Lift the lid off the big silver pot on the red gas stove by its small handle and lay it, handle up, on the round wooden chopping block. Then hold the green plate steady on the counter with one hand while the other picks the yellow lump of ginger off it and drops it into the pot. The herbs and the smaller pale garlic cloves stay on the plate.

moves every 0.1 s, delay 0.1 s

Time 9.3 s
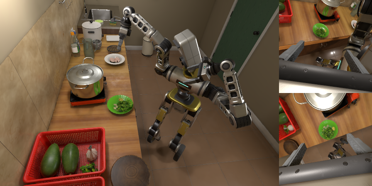C545 R478638497477596487505515599110e546622478 L578642432432563536534484592110e642662375

hold
R500500501
R500502503501501499500
R499505508503503498500
R498508513505506497500
R498510519507508495500
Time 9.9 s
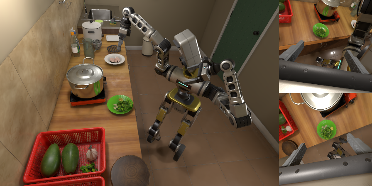C545 R478639500479597490508512599110e545622477 L578642432432563536534484593110e642662375

R500511525510510494500
R501513530512512492500
R503513534514514491500
R506513538517516490500
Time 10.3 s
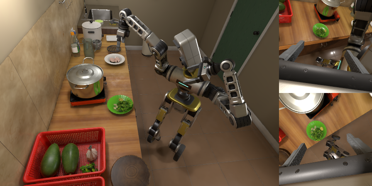C545 R478644511489599507524496597110e540624476 L578642432432563536534484593110e642662375

R511510542519518489500
R516506544521519487500
R521501545524521485500
R526495544526522484500
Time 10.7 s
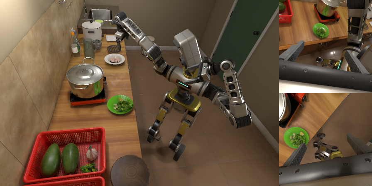C545 R484648529512593534545464582110e531629474 L578642432432563536534484593110e642662375

R530487541528524483500
R535478535530525482500
R538469526532526481500
R539460514534528479500
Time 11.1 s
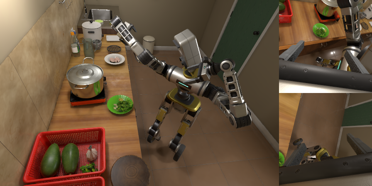C545 R498641544551566556552425541110e519639472 L578642432432563536534484593110e642662375

R538452500536529478500
R535447486537530476500
R527448474536531475500
R517455470533531476500e463546519
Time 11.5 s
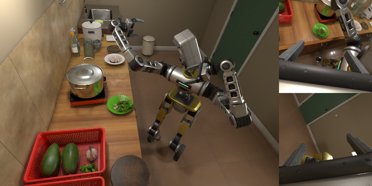C545 R514621542588513546526406478110e507652472 L578642432432563536534484593110e642662375

R509462473530528480500e461547532
R503466474530524482500e466543538
R498468469531522483500e472538543
R493471460531522483500e477534547
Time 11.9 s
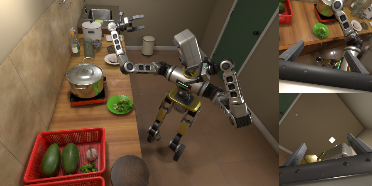C545 R516605530596473506482424437110e492670484 L578642432432563536534484593110e642662375

R486477453531522482500e482532550
R479483446530523481500e487529553
R471491441530523481500e492524555
R464500439529524482500e497518554
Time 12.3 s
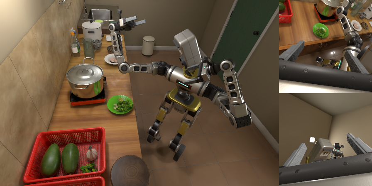C545 R509596509580456459443466425110e485684505 L578642432432563536534484593110e643662375

R457510439528524482500e502514555
R452520442527525482500e506510555
R448530447527525484500e509503551
R445539454526525485500e512497549
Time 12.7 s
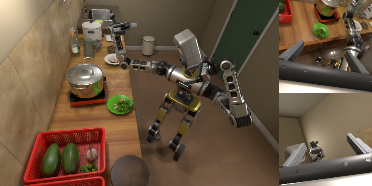C545 R489601485547463420417513446110e486690528 L578642432432563536534484593110e643662375

R443546463525525486500e515493547
R443551473524525488500e516489544
R444554482523525490500e518485539
R446556491522524492500e519482534
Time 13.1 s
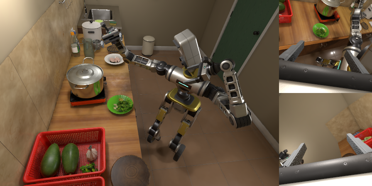C545 R465621471508490401411543488110e493687547 L578642432432563536534484593110e642662375

R448558501522523493500e520479529
R450561510523523496500e519478526
R453564518525522499500e518477521
R457562526526521501500e519476518
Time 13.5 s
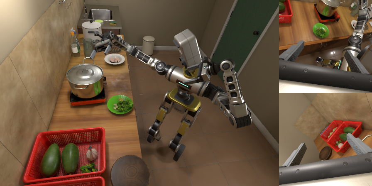C545 R443647473475523406418547533110e501679559 L578642432432563536534484593110e643662375

R462557532526519502500e517475513
R469549536524516503500e514477509
R474540537522514503500e512479506
R479533536520512503500e511480504
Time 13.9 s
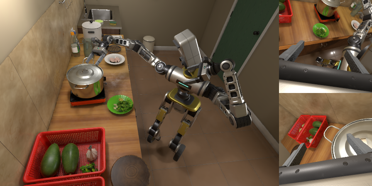C545 R428670487453552429431527567110e508669565 L578642432432563536534484593110e642662375

R484527533518510502500e510480502
R488520529515508502500e508482500
R491515524513506502500e507485499
R493511519510504501500
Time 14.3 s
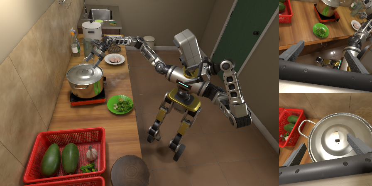C545 R422680501443566451440508580110e512661565 L578642432432563536534484593110e643662375

R495507514507503501500
R498504508
R499501503501501500500
R500500501
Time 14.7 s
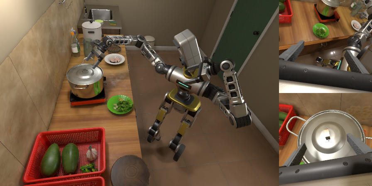C545 R421683506441569459443500582110e514658565 L578642432432563536534484593110e642662375

hold
hold
hold
Re496508501
Re493518503
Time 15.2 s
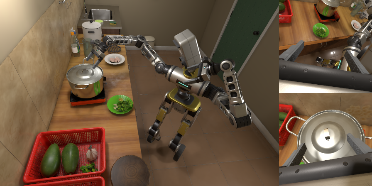C545 R421683506441570459444500583110e514658565 L578642432432563536534484593110e642662375

Re491523502
Re492522501
Re492523500
Re491522498
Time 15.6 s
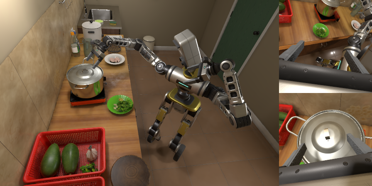C545 R421683506441569459444500583110e511667566 L578642432432563536534484593110e642663375

Re493519498
hold
hold
hold
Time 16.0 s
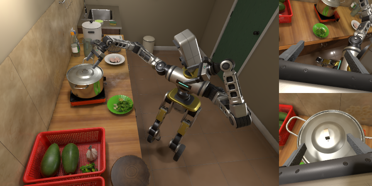C545 R421683506441569459444500583110e508674566 L578642432432563536534484593110e642662375

R495504497500500500460
R490509494500500500460
R485515491500500500460
R482519490500500501469
R483518490
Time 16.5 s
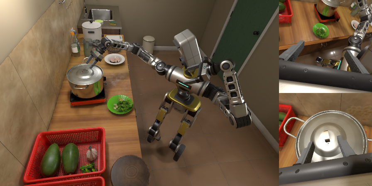C545 R417687504441569459444500583062e505676563 L578642432432563536534484593110e642662375

R486515491
R490512493
R492510494
R495506496
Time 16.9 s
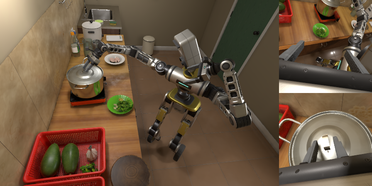C545 R411694501440569459444500583040e501680559 L578642432432563536534484593110e642662375

hold
hold
R500499501500500500460
hold
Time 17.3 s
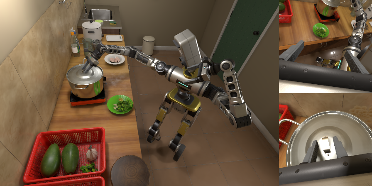C545 R409695500440569459444500583040e500681558 L578642432432563536534484593110e642662375

R500500500
hold
R500499500
R500496500
R501491500
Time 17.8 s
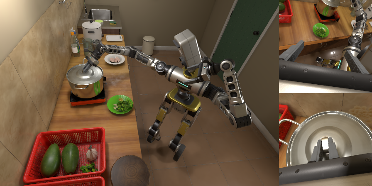C545 R409695500440569459444500583015e500681558 L578642432432563536534484593110e642662375

R502484500
R503479500
R505475500
R507474501
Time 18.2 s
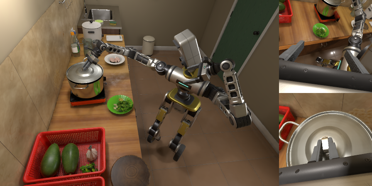C545 R410689500440569459443500582015e498683556 L578642432432563536534484593110e642662375

R506479501
R504486500
R501493500
hold
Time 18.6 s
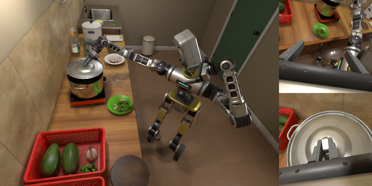C545 R412681500440569459443500583015e495686551 L578642432432563536534484593110e642662375

hold
hold
R504500494500499500500
R509500487
R517500475500497500500
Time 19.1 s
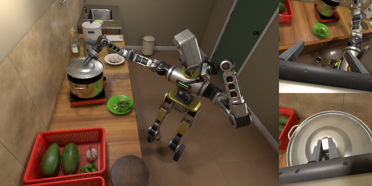C545 R413680499440569459443500582015e495686551 L578642432432563536534484593110e642662375

R524500464500496500500
R529501456500495500500
R532500453500494500500
R533500452500494500500e491506480
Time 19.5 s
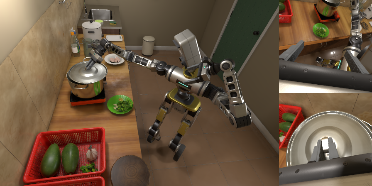C545 R421680485442569456439500579015e494688548 L578642432432563536534484593110e642662375

R532500452500494500500
R532500452500494500500
R532501452500495500500
R533501452500495500500
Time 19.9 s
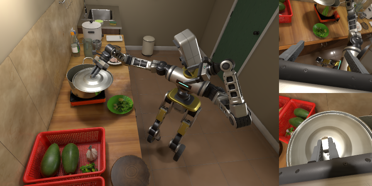C545 R435680464446569452433499574015e489691538 L578642432432563536534484593110e642662375

R533500452499494500500
R532500452499494500500
R532501452500494500500
R533502452500494500500
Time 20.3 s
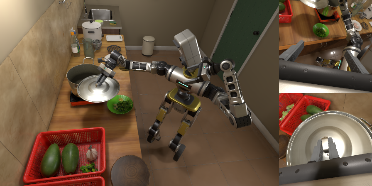C545 R448681443450569447427500568015e486693523 L578642432432563536534484593110e642662375

R533503452500495500500
R532505453500495500500
R532507453500494500500
R532510453499494500500
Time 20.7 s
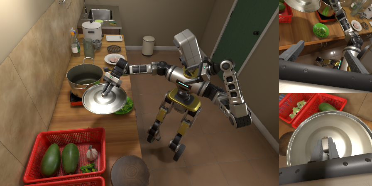C545 R461683422455570444422499563015e486693506 L578642432432563536534484593110e642662375

R532513453499495500500
R531515454500495500500
R531517455500494500500
R530519456500495500500
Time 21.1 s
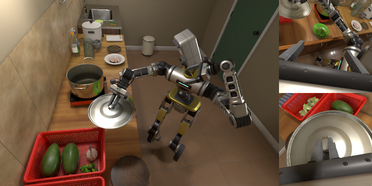C545 R473688402459569441417499556015e489695490 L578642432432563536534484593110e642662375

R530521456499495500500
R530522456499495500500
R530523457500495500500
R530524457500495500500
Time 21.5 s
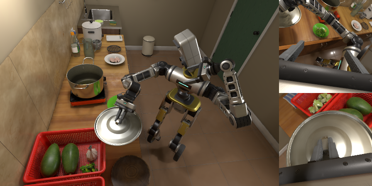C545 R485697382464569438413500550015e495697477 L578642432432563536534484593110e642662375

R530524457500495500500
R529523457499495500500
R529523457499495500500
R529524458500495500500
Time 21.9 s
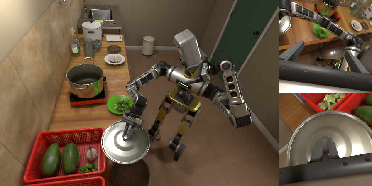C545 R497707363469569435410500543015e505698464 L578642432432563536534484593110e642662375

R529524459500495500500
R523526464499495500500
R515529470499496500500
R505533479
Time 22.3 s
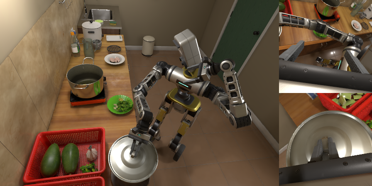C545 R508718346473570433407500537015e518698452 L578642432432563536534484593110e642662375

R498535486500499500500
R492537493
R489537497
R489533499
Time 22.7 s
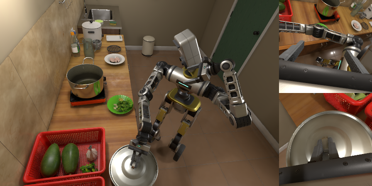C545 R509732339475570433406500535015e527700447 L578642432432563536534484593110e642662375

R491527499
R494520500
R497515500
R498512500
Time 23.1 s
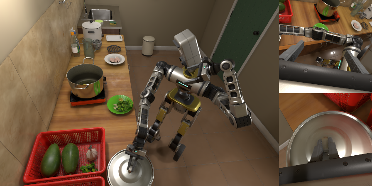C545 R505745338475569433406500535015e530703447 L578642432432563536534484593110e642662375

R500510500
R500506500
hold
hold
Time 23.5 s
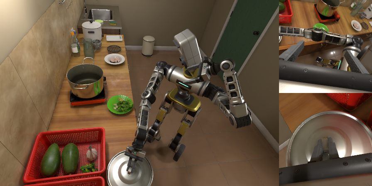C545 R505748338475569432406500535015e532703446 L578642432432563536534484593110e642662375

hold
R500504501501500500537
hold
hold
hold
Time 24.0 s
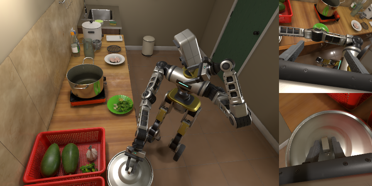C545 R505749338475569432406500535048e532703446 L578642432432563536534484593110e643662375

R500498502
R500492504501500500500
R502482509502499499500
R504471515503499499500
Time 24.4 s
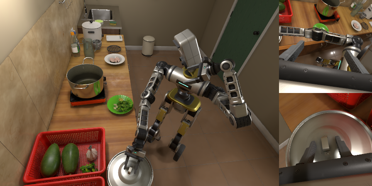C545 R505747339475570433406499535052e530704447 L578642432432563536534484593110e643662375

R502469525505498499500e470506517 L498502501500500500460
R499473535507497499500e468507521 L494507501501499500460
R494483545509497499500e465506526 L487516501503498499460
R490494552511496499500 L478525502505497499460
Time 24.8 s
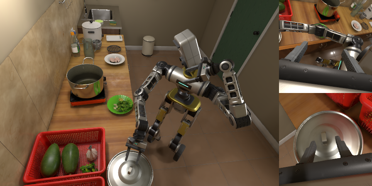C545 R506736349478575437405499532052e518706455 L577643433431563536534483593077e642663374

R487501556512495498500 L471533503506496499460
R486502558512495498500 L467538503507495499470
R487502558512495498500 L465540503508495499500
R487502558512496498500 L465541504508495499500
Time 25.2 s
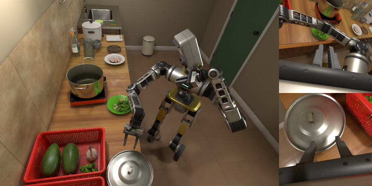C545 R502734372483584448403496526052e504709469 L565656434430561538528475593007e639671373

R486503558512496498500 L465541504508495499500
R486502559512495498500 L465541504508495499500
R487501559512495498500 L465541503508495499500
R486502559513496498500 L465541503507495499500
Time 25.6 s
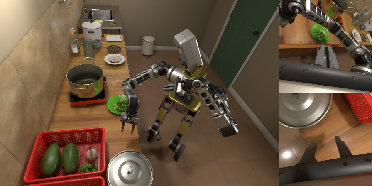C545 R497735397488591461402495519052e495710485 L550674436429558540521463591008e633681372

R486502558513496498500 L465541503507495499500
R486501559512495498500 L464541503508494499500
R487501559512495498500 L464541503508494499500
R486500559512496498500e491487541 L464540503507495499500
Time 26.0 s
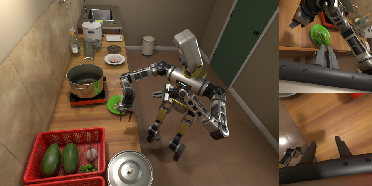C545 R492736422493597477401495512052e489708501 L535691438427555541514453587008e625693374

R486501559512496498500e493485542 L464541502507495498500
R486501559512495498500e496486542 L464541502507495498500
R487503559512495497500 L464541502507495499500
R486505559513495497500 L465541502507494499500
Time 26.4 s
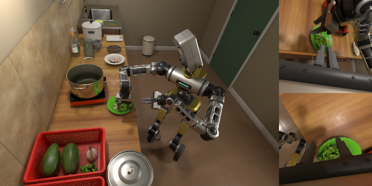C545 R488736447496600493400497505052e487703519 L520709441426553542506444582008e617704379

R486508558513495498500 L465542503507494499500
R487511558513495498500 L465542504506495499500
R488512555513496498500 L465542505505496499500
R489513551512496498500 L466542507504497499500
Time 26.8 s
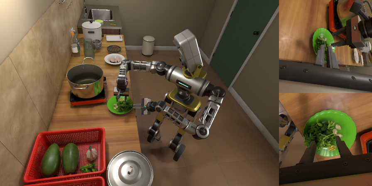C545 R483739472500599511400501497052e489697536 L506726443424550542499436577008e610715388

R492512541510496499500 L469541508503497500500
R495509528507498499500 L472538509502498500500
R497504515504499500500 L478531507502498500500
L485521504
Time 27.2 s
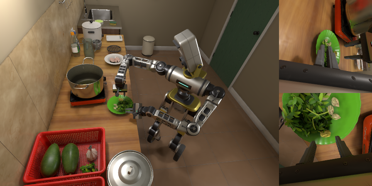C545 R480744489502597525400504493052e493693546 L493743447423549542496432573008e602722398

L492511502e494500506
hold
L499501499
hold
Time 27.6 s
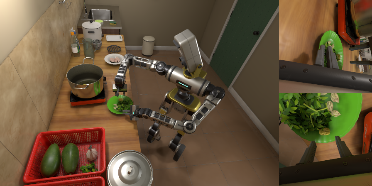C545 R480744491502597526400504492052e493693547 L489749449423548542496431572008e599723402

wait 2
L497503500
L492506501
L487511502
L484514502
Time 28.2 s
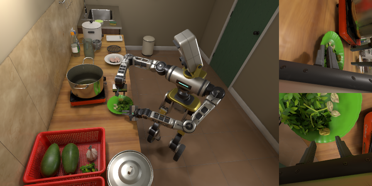C545 R480744490501597526400504492052e493693547 L487751449423549541495431572008e598723404

L486513502
L489510503
L493508504499500500500
L497507505
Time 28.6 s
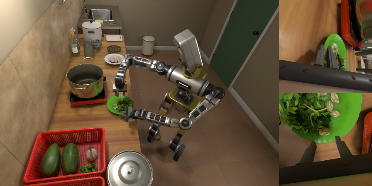C545 R480744490501597526400504492052e493693547 L481756450423548541496431572008e593724410

L499506505499500500500
R500501500 L499505505499500500500
R500504501501500499500 L499503504498500500500
R500507502502499499500 L499502502497500500500
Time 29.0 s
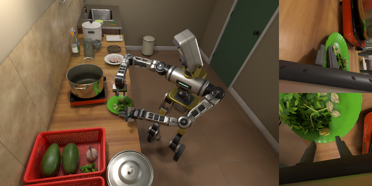C545 R480745490501597526400504492052e493693547 L480759453423549541496432573008e592724412

R501509502503499500500 L500501501495500499500
R501511502504499500500 L500501500494500499500
R501512502504499500500 L500501500494500499500
R500511502503499500500 L500501500494500499500
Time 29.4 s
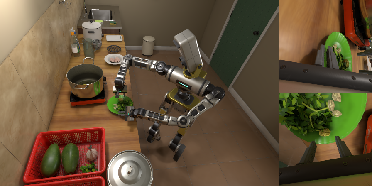C545 R480748491502595530400505491052e493694545 L480759453423552538496437578008e591723412

R501510502503499500500 L500501501495500499500
R501508501 L500501501497500500500
R500505501502500500500
hold
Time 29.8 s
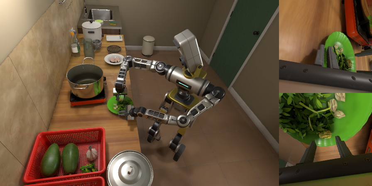C545 R480752492502594534401505490052e492696544 L480759453423554534495442582009e591722412

R500500500500500500500
hold
R500500500
R500502501501500500500
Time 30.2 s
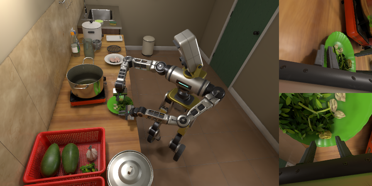C545 R480753492502594535401505490052e492696544 L480759453423554534495442582009e591722412

R500505502503500500500
R500509503505500501500
R500512503507499501500
R500513504506499501500
